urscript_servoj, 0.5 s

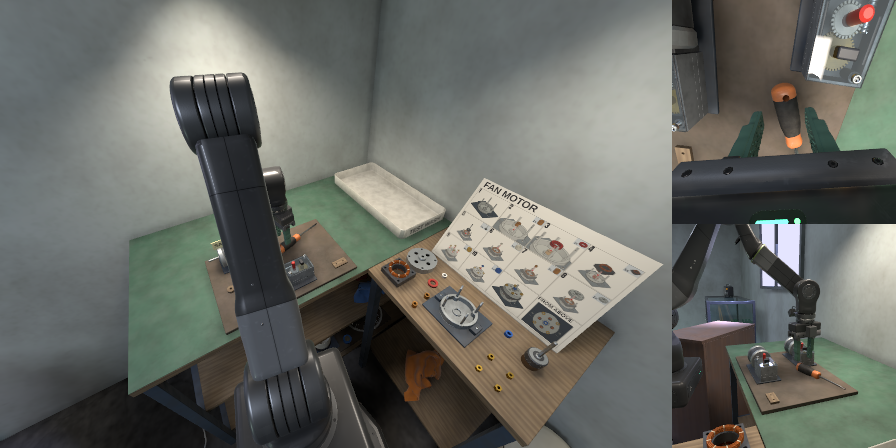R joints 1 42 87 0 52 -116, 557 -70 927, -1 0 -100, 91 42 -1, 46. Torso joints 479. Camera -89 -29 1528, 71 -26 -66, -35 -94 0
servoj([0.0111, 0.7253, 1.5155, 0.0017, 0.9100, -2.0187])
rq_move(148)
set_torso([0.479])

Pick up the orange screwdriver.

servoj([0.0063, 0.7459, 1.5206, -0.0020, 0.8769, -2.1079])
